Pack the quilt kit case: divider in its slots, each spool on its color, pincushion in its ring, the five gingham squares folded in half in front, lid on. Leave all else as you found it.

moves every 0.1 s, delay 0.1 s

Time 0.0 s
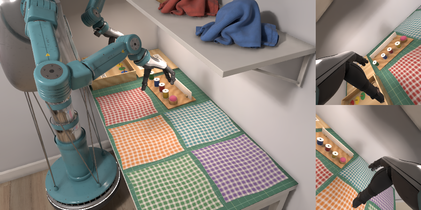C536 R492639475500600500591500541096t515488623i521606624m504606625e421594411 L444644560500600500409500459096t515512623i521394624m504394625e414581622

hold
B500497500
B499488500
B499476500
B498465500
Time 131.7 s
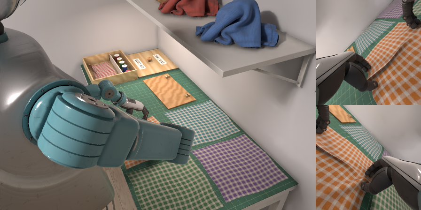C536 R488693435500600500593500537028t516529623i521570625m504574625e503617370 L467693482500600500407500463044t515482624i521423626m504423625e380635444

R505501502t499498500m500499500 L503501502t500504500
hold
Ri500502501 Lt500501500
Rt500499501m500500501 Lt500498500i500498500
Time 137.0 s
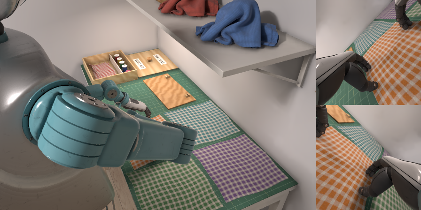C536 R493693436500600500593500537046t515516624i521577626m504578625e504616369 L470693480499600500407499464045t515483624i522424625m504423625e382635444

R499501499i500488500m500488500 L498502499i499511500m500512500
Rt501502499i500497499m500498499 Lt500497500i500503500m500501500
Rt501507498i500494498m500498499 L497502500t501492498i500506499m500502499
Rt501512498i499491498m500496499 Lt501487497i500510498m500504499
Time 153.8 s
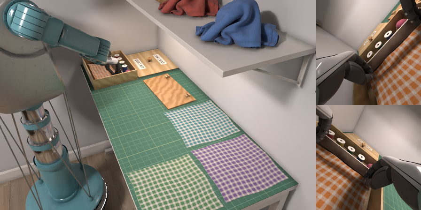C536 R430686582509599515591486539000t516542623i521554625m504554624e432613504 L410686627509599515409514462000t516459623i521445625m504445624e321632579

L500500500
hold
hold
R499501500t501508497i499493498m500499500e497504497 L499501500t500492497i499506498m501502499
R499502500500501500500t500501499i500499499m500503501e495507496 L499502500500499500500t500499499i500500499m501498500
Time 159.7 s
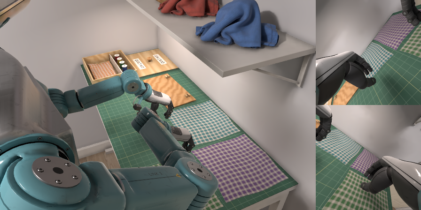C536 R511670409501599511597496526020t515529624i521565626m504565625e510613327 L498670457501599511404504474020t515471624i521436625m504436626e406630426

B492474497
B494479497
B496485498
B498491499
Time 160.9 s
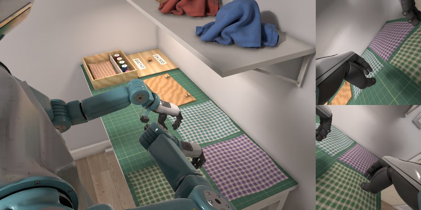C536 R516671395501599510597496526024t515528624i521566626m504566625e515613314 L503671443501599510403504474024t515472624i521434625m504434626e409631415

R498509477497497500500 L493509477497497500500
R497510475497496500500 L492510475497496500500i500495500
R497511473497496500500 L491511473497496500500
R497511473497496500500t500499500 L491511471497497500500
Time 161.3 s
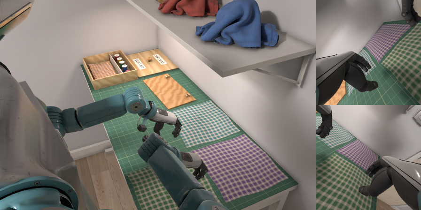C536 R514675385501600507595497530045t515517624i521577626m504577625e518616306 L499674433501600507405503470045t515483624i521423625m504423626e405635408

R498510473496497501500 L491511472496497500500
R498510475496497501500e508500483 L492510474497497500500
R498509477497497500500e507499485 L493509477497497500500
R498507482498498500500 L494507481498498500500
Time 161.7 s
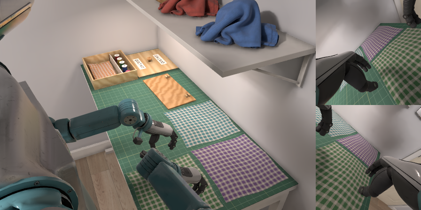C536 R513679374500600502594499535045t515517624i521577626m504577625e520616298 L495679422500600502406501465045t515483624i521423625m504423626e400638401

R498505486498498500500 L496506486498498500500
R499503492 L498504492
hold
hold
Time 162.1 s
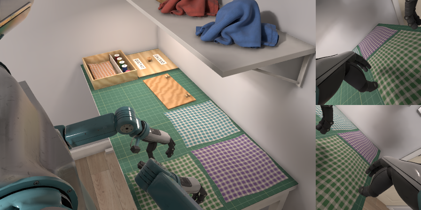C536 R512681369500600500593500537045t515517624i521577626m504577625e521617295 L493681417500600500407500463045t515483624i521423625m504423626e399639399

hold
hold
R501506500 L500506501
R501513500 L501512501
R501517500 L501516500
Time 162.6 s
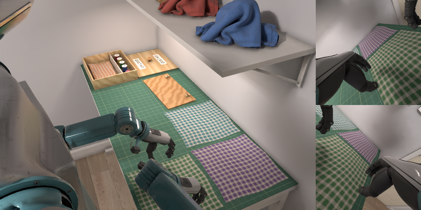C536 R512682369500600500593500537045t515517624i521577626m504577625e520618295 L494683417500600500407500463045t515483624i521423625m504423626e399639398

R501517500 L502517500500500501500
R501517500 L501517500
R500516500 L501515500
R500513500 L500513499
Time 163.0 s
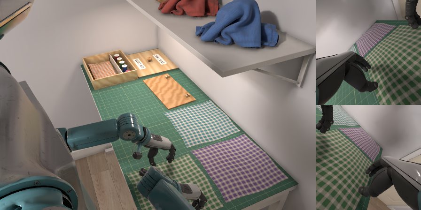C536 R513690369500600500593500537045t515517624i521577626m504577625e518620295 L494689417499600500407499463045t515483624i521423625m504423626e400640397

R500509500 L500509500
L500505500
R500502500500501500500
hold
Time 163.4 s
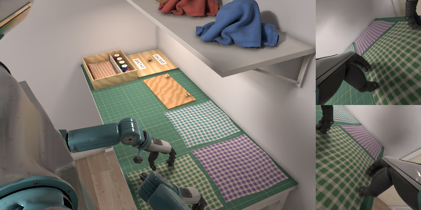C536 R513693369500600500593500537045t515517624i521577626m504577625e516621296 L494693417499600500407499463045t515483624i521423625m504423626e400640397

R500500500
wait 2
L500501500
R500501500
R500502500 L500501500
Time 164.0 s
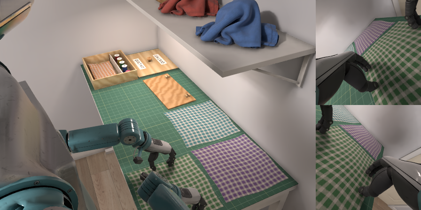C536 R513693369500600500593500536045t515517624i521577626m504577625e516621296 L494693417499600500407499463045t515483624i521423625m504423626e400640397

L500501500
Rm501501500
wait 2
Rt500506500i500494499m500494500 Lt500494500i500506500m500506500
R499501499t500511500i500488500m500489500 L499501500t500489500i500511500m500511500
Rt500512500i500488500m500488500 Lt500491500i500509500m500509500
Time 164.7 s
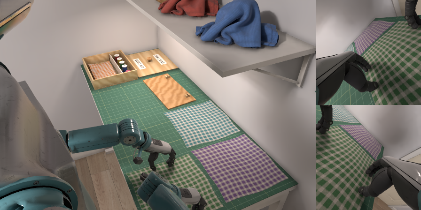C536 R513693369500600500593500536041t515519624i521574625m504575625e516621296 L494693417500600500407500463040t515481624i521425626m504426626e400640397

R498502499t500503500i500499500m500499500 L498501499t501496499i500503499m500501499
Rt501508498i500495498m500498499 L498501499t500501500i500503500m500502500
R498501499t501513497i500491498m500496499 L498501499t500498500i500505500m500504500
R498501499 Lt500498501i500505500
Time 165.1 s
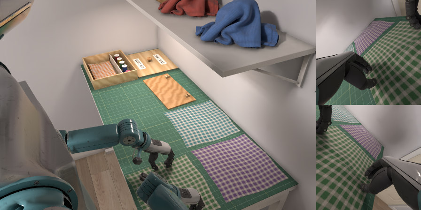C536 R512693369500600500593500536023t515529623i521566625m504568625e516621296 L494693417500600500407500463028t515475624i521431626m504431625e400640397

L498501500t500497501
R499501499t500505499i499496499m500497499 L498501500t500498500i500504499
R498501499t500502500 L498501500t501493498i500507498m500503499
Rt500500501i500499500m500498500 Lt501490497i500509498m500505499
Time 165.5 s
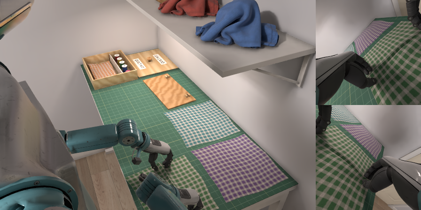C536 R512694369500600500593500536006t516540621i521558623m504562624e516622295 L493693417500600500407500463021t515471624i521436625m504435625e399640396

Rt500497501i500501501 Lt500492498i500506499m500504499
Rt499496501m500500501 L500500500t500497500
Rt499496501i500502501 Lt499507502i500493502m500496501
R500500500t499496501 L500500500
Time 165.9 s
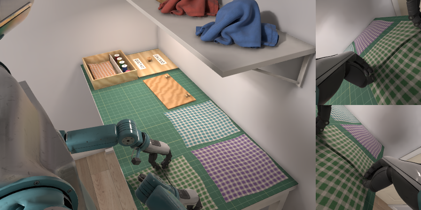C536 R511693368500600500593500536007t516537622i521558624m504561624e516622295 L493693417499600500407499463007t516464623i521443624m504440624e399640396

Li500494501
hold
Li500496500
Li500497501
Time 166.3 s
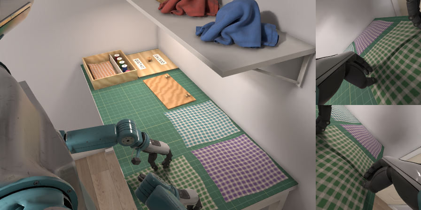C536 R511693368500600500593500536011t515535623i521559624m504562625e516622295 L493693417499600500407499463019t515470624i521436625m504436625e399640396

Li500497501
Ri500502501
Rt500498501 Lt500503500i500495500m500497500
L499501500499500501500t500508500i501488500m500492500
L498500499499500502500t500508500i501487500m500492500
L498500499t500507500i501488500m500493500
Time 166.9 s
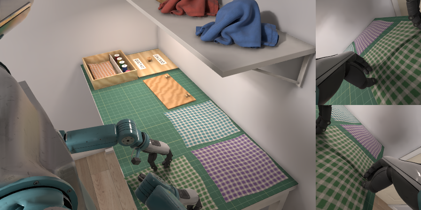C536 R511693368500600500593500536012t515534624i521559625m504562625e516622295 L492693417499600499407498463029t515475624i521430625m504431625e399640397

L498500499t500503500i500492500m500496500
L497500498500500499500
L497501498501500498500i500498500m500499500
L498501499501500497500i500504500m500501500
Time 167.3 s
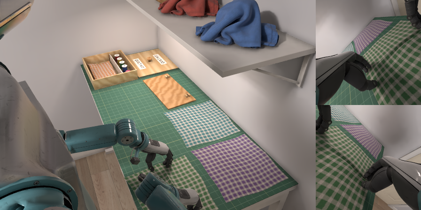C536 R511693368500600500593500536012t515534624i521559625m504562625e516622295 L491693416499600499407499463041t515479624i521421625m504426625e397640396

L499501500501500497500i500506500
Lt500496500i499501500m500501500
Lt501491499i499502500m500502500
Lt501486497i500505499m500504499
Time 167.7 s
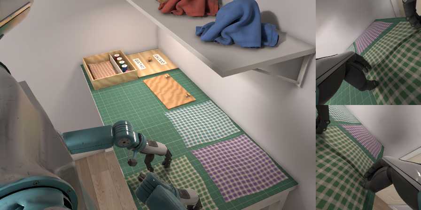C536 R511693368500600500593500536012t515534624i521559625m504562625e516622295 L491693416502600501407502463038t515479624i521424625m504427625e396640396

L500501500
Lt500494499m500503500
Lt499508502i500498501m500499501
Rt500503499i500499499m500499500 Lt499504503i500503501m500504501
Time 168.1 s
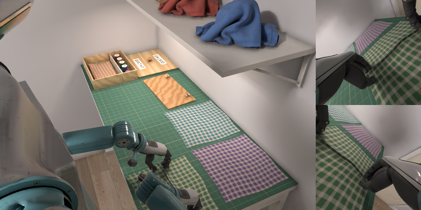C536 R511693368500600500593500536012t515534624i521559625m504562625e516622295 L491693416502600501407502463021t516467622i521429624m504431625e396640396

Rt501507498i500496499m500497500 Li500509501m500509501
Rt501511497i500494498m500496499 L500501500t500499501i500511500m500505500
R500501500 L500502500t500496500i500505500m500506500
Ri500496499m500497499 Lt500499500m500501500
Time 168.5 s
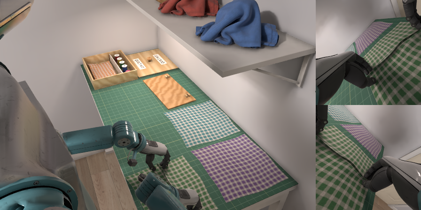C536 R511693368500600500593500536002t516541622i521556624m504559624e516622295 L491693416502600501407502463018t515470624i521437625m504437625e396640396

R500502500 Lt500494498i500502499m500503499
Lt501489497i499507498m500504498
Rt500503499i500497499 Lt501487496i499508498m500505498
Rt500502500i500498500m500500501
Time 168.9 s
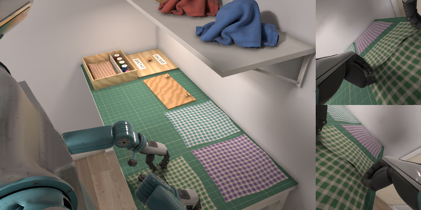C536 R511694368500600500593500536000t516541622i521555624m505557624e516622295 L491694416502600500407502463006t516463623i521441624m504441624e396640396

Rt500501500i500499500
R500501500t500500501 L500501500
Rt500499500 L500502500t500498500m500501500
Rt500498501i500500501 Lt500499500
Ri500501501m500501501 Lt500500501i501500500
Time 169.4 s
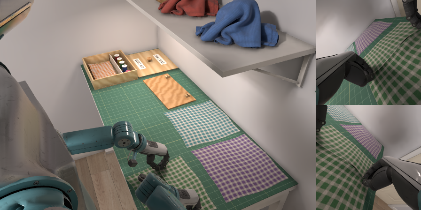C536 R511693368500600500593500536002t516539623i521555624m505557624e516622295 L491694416502600501407502463000t516459622i520444624m504443624e396640395

Rt500498501 Lt500502501m500500501
L500502501t500503501i500498501
Lt499504501
L499502500i500498501
Lt499504502
Rt500498501 Li500498501m500499501
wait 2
R500501500 L500502501
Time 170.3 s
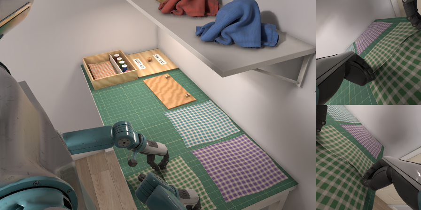C536 R511693368500600500593500536002t516539624i521555625m504557625e516622295 L491693416502600501407502463003t516460623i521442625m504444625e396640396

hold
hold
R500502500 Lm500501500
hold
L500501500
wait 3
R500501500t500502500i500498500m500499500 Lt500499500i500503500m500501500
Rt500507498i500495499m500497499 Lt500494498i500506499m500502499
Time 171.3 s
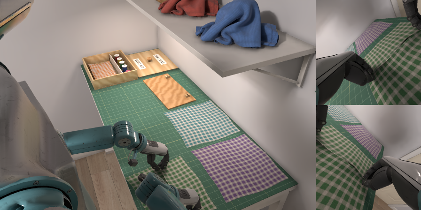C536 R511693368500600500593500536002t516539624i521555625m504557625e516622295 L491693416502600501407502463003t516461624i521442625m504444625e396640396

Rt501511496i500493497m500496498 Lt501490496i500508497m500504498
Rt501511496i500492497m500496498 Lt501490496i500507497
Rt501511496 Lm500504499
hold
L500500500
hold
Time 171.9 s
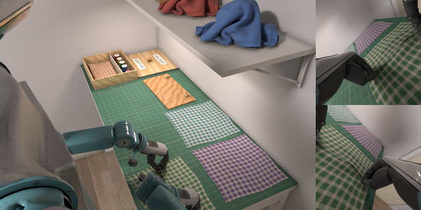C536 R511693368500600500593500536000t516540624i521554625m504554624e516622295 L491693416502600501407502463000t516459623i521444624m504446625e396640396

hold
R500496500 L500495501
R500490501 L501490501
R502484501 L503484501500500501500
R502482501 L503481501
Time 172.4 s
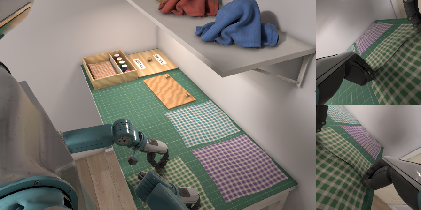C536 R512690369500600500593500536000t516540624i522554625m504554624e517621295 L491690416501600500407501463000t516459623i521444624m504446625e396640396

R502481501 L503480501
R501481501 L503481501500500501500
R502481502 L503482501
R502483502e507492502 L502483501
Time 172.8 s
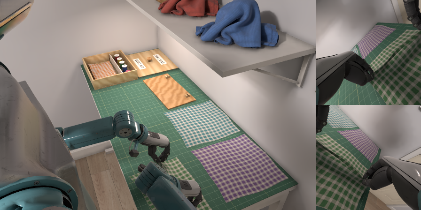C536 R512682369500600500593500536000t516540624i522554625m504554624e519619295 L493682416500600501407500463000t516459623i521444624m504446625e398639398

R501490501 L501489501
R500497500
hold
hold
hold
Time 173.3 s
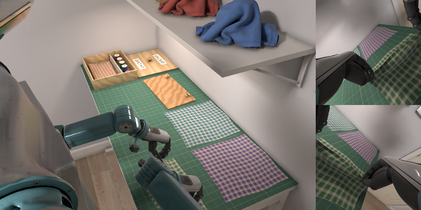C536 R513679369500600500593500536000t516540624i522554625m504554624e521617295 L493679417500600500407500463000t516459623i521444624m504446625e399639398

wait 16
R500492501500499500500 L500493501
R500484502 L499485502
R500478503 L499477503
R499474504 L498474504499501501500
